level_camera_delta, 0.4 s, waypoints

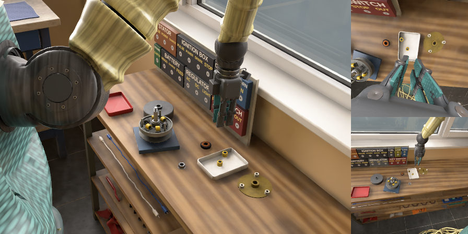R 159 700 1064, -1 100 -1, 32 0 -95, 16. Base. Camera 898, 1 55 84, 100 -2 0

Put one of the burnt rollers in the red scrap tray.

R377496580500534499500 B500500500
